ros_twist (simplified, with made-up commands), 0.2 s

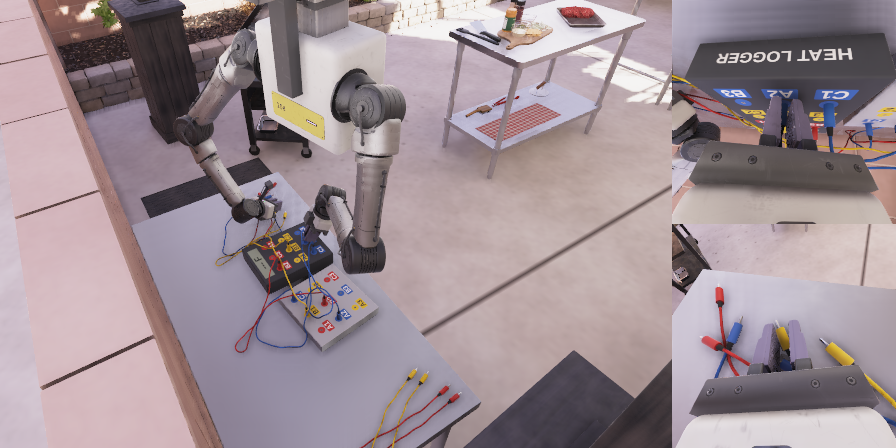R 11 -274 22, -88 -14 -45, -16 99 0, 15. L 71 -11 74, 41 -22 -88, 48 88 0, 11. Base. Camera 768 846 1163, -50 -53 -68, -71 70 -2

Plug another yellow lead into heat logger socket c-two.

right_twist: {linear: {x: 0.000, y: 0.000, z: 0.000}, angular: {x: 0.00, y: 0.00, z: 0.00}}
right_gripper: {position: 0.000}
left_twist: {linear: {x: -0.002, y: 0.001, z: -0.019}, angular: {x: 0.00, y: 0.00, z: 0.00}}
left_gripper: {position: 0.000}
cmd_vel: {linear: {x: 0.000, y: 0.000}, angular: {z: 0.00}}
